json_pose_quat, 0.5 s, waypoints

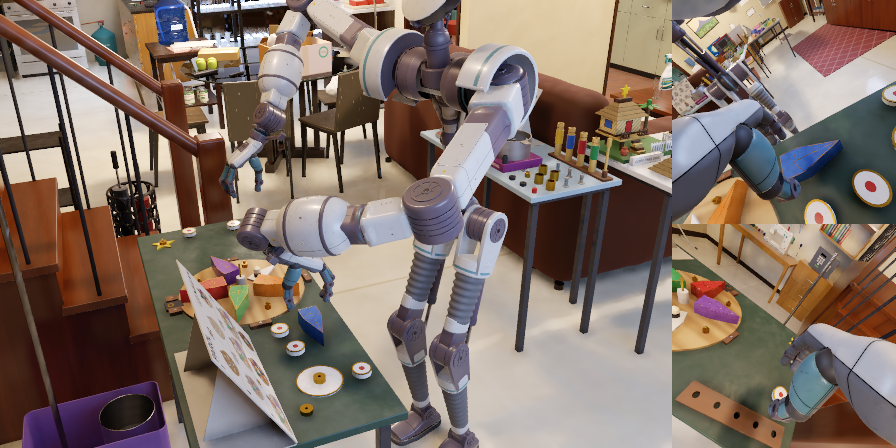R 379 -541 964, 0 1 -100, 98 -21 0, 66, tips 21 15 154, 30 101 155, 6 101 154. L 566 45 886, 0 0 -100, 97 -25 0, 77, tips 21 -9 153, 30 -106 155, 6 -107 154. Camera 1435 1262 1819, -56 -70 -43, -77 64 -3
{"right": {"position": [0.379, -0.541, 0.964], "rotation": [0.003, -0.779, -0.627, -0.002], "gripper": 0.066, "thumb": [0.021, 0.015, 0.154], "index": [0.030, 0.101, 0.155], "middle": [0.006, 0.101, 0.154]}, "left": {"position": [0.566, 0.045, 0.886], "rotation": [0.003, 0.790, 0.612, 0.000], "gripper": 0.077, "thumb": [0.021, -0.009, 0.153], "index": [0.030, -0.106, 0.155], "middle": [0.006, -0.107, 0.154]}}

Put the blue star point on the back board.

{"right": {"thumb": [0.021, 0.014, 0.154]}, "left": {"position": [0.565, 0.049, 0.873], "rotation": [-0.003, 0.811, 0.585, 0.001], "middle": [0.006, -0.107, 0.155]}}
